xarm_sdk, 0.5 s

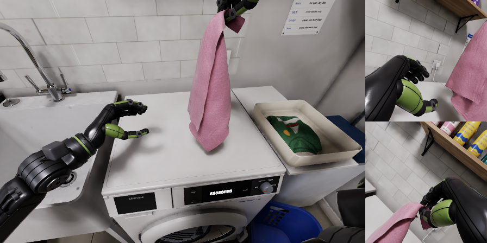R 424 -223 1269, 55 12 -82, 80 18 57, 0, tips 15 41 123, 21 56 125, 4 57 125, -12 53 121, -28 55 110. L 439 -24 1035, 8 -94 -34, -86 11 -50, 49, tips 15 -15 124, 21 -79 125, 4 -79 125, -13 -79 122, -28 -82 109. Base. Head -18 42. Camera 101 -27 1317, 71 -23 -67, -31 -95 0
right.set_servo_cartesian([423.8, -222.7, 1268.9, 145.6, 0.1, 102.5])
right.set_gripper_position(2)
right.move_thumb(15.2, 41.2, 122.7)
right.move_index(21.0, 56.0, 124.5)
right.move_middle(3.7, 56.8, 124.8)
right.move_ring(-12.0, 52.6, 121.4)
right.move_little(-28.0, 54.9, 109.5)
left.set_servo_cartesian([438.6, -24.1, 1035.5, -124.3, -52.4, -146.8])
left.set_gripper_position(434)
left.move_thumb(14.9, -14.9, 123.9)
left.move_index(20.9, -78.9, 125.2)
left.move_middle(3.6, -78.8, 125.3)
left.move_ring(-12.6, -79.2, 121.7)
left.move_little(-28.0, -81.8, 109.4)
base.move(0.0, 0.0, 0.0)
head.move(-18.1, 41.9)

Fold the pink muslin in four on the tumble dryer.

right.set_servo_cartesian([447.4, -202.7, 1269.3, 145.3, 0.2, 91.2])
right.set_gripper_position(0)
right.move_thumb(15.4, 44.1, 121.8)
right.move_index(20.9, 53.5, 123.6)
right.move_middle(3.7, 56.2, 124.5)
right.move_ring(-12.0, 53.4, 121.4)
right.move_little(-27.9, 54.8, 109.5)
left.set_servo_cartesian([442.7, -10.0, 1037.5, -125.6, -62.7, -132.4])
left.set_gripper_position(416)
left.move_thumb(14.9, -15.9, 123.9)
left.move_index(20.9, -77.9, 125.2)
left.move_middle(3.6, -78.6, 125.3)
left.move_ring(-12.7, -79.0, 121.7)
left.move_little(-27.0, -79.9, 109.4)
base.move(0.1, 0.0, 0.0)
